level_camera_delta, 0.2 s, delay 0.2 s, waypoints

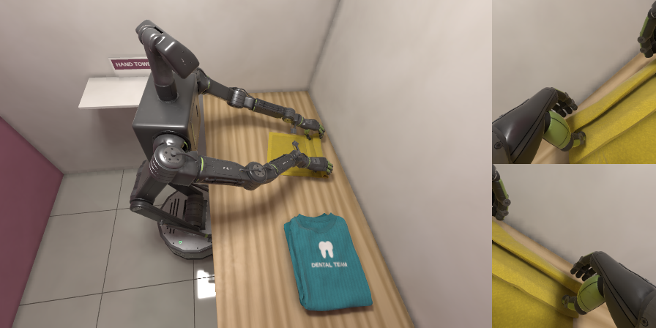R 468 983 661, 45 89 6, 89 -45 4, 45, tips 15 17 125, 21 77 125, 4 76 125, -13 76 121, -27 77 109. L 474 982 881, 46 89 -8, -88 46 9, 46, tips 15 -16 124, 21 -77 125, 4 -76 125, -13 -75 121, -28 -77 109. Base. Camera 1020, 6 82 57, 100 -7 0

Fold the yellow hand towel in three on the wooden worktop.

R501498501500500501499t500501500i500499500m500500500r500500500l500501500 L501497501500501502497t501498500i500501500m500500500r500500500l500500500 B500500500
